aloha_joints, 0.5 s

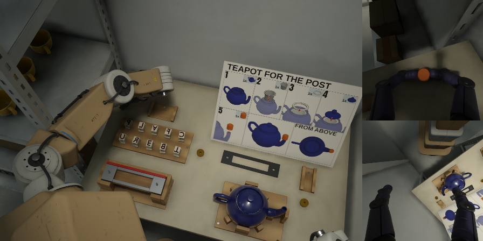R joints 134 19 -112 103 -75 38 81, 369 -179 1126, 0 0 -100, 0 100 0, 126, tips 0 -74 146, 0 74 147. L joints 77 36 -131 42 -70 -3 -49, 346 625 810, -25 55 -80, 91 41 0, 18, tips 0 20 129, 0 -15 130. Torso joints 539. Base. Camera 146 -128 1954, 24 42 -87, 83 -56 -4
[1.336, 0.621, -2.286, 0.739, -1.224, -0.052, -0.852, 0.15, 0.000, 0.020, 0.129, 0.000, -0.015, 0.130, 2.346, 0.335, -1.961, 1.792, -1.304, 0.669, 1.405, 1.00, 0.000, -0.074, 0.146, 0.000, 0.074, 0.147, 0.539, 0.000, 0.000, 0.000]

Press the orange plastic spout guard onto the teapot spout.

[1.473, 0.708, -2.185, 1.093, -1.348, -0.260, -0.803, 0.03, 0.000, 0.009, 0.124, 0.000, 0.002, 0.121, 2.346, 0.339, -1.960, 1.796, -1.304, 0.668, 1.407, 1.00, 0.000, -0.074, 0.146, 0.000, 0.074, 0.147, 0.540, 0.000, 0.000, 0.000]
